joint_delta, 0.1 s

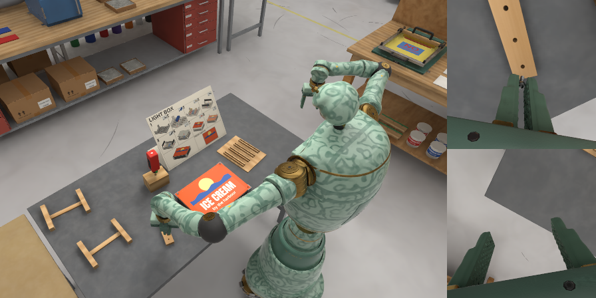R joints 131 76 -115 134 -113 111 -114, 320 -312 310, -1 1 -100, 72 69 0, 66. L joints 75 84 -99 87 -111 72 -63, 355 565 80, -1 1 -100, -73 -69 0, 8. Torso joints 394. Base. Camera -235 899 1305, 46 -50 -73, -70 -72 5

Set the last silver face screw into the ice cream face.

R500499500500500500501500 L523519518522480555482492 B500500500
